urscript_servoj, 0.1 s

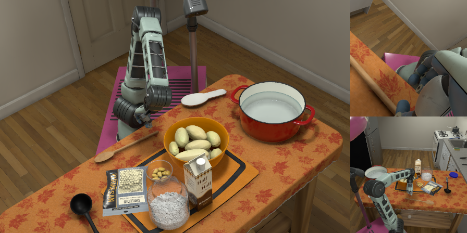R joints 41 -19 58 119 -5 98 144, 537 43 985, 6 2 -100, -65 -75 -6, 15, tips 14 20 90, 14 59 92, 5 36 63, -8 34 56, -18 33 50. Camera 2018 375 2369, -74 -10 -67, -8 99 -7
servoj([0.7181, -0.3237, 1.0181, 2.0732, -0.0875, 1.7071, 2.5169])
rq_move(206)
set_thumb([0.014, 0.020, 0.090])
set_index([0.014, 0.059, 0.092])
set_middle([0.005, 0.036, 0.063])
set_ring([-0.008, 0.034, 0.056])
set_little([-0.018, 0.033, 0.050])

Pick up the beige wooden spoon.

servoj([0.7788, -0.3175, 1.0534, 2.1202, -0.0414, 1.6787, 2.6394])
rq_move(207)
set_ring([-0.009, 0.033, 0.055])
